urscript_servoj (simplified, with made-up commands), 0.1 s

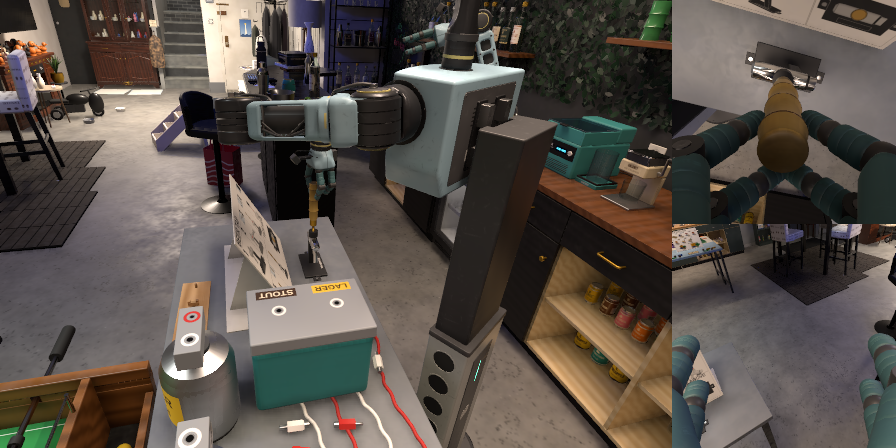R joints 12 58 49 118 96 -88 85, 434 -400 638, 83 44 -35, 45 -89 -7, 112, tips 19 -66 131, 19 66 131, -19 66 131, -19 -66 131. L joints 83 32 -97 114 80 -82 -114, 383 58 262, 0 0 -100, 95 -30 0, 20, tips 19 17 130, 19 -19 131, -19 -4 126, -19 6 127. Torso joints 926. Base. Camera -352 790 735, 59 -65 -49, -72 -69 4
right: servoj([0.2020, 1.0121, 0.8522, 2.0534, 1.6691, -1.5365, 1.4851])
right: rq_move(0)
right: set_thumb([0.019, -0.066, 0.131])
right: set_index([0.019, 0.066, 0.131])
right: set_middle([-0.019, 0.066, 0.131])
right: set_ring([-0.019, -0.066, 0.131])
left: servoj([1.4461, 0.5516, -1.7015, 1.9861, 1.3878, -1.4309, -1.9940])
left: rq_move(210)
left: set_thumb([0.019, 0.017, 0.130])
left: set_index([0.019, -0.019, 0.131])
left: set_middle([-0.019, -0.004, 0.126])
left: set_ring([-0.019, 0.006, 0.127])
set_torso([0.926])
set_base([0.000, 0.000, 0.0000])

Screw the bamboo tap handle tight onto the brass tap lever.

right: servoj([0.2022, 1.0130, 0.8513, 2.0564, 1.6688, -1.5356, 1.4882])
left: servoj([1.4543, 0.5681, -1.7147, 2.0139, 1.3885, -1.4231, -2.2613])
left: rq_move(245)
left: set_thumb([0.019, -0.004, 0.121])
left: set_index([0.019, 0.015, 0.113])
left: set_middle([-0.019, 0.014, 0.115])
left: set_ring([-0.019, -0.012, 0.116])
set_base([0.000, 0.000, -0.0002])
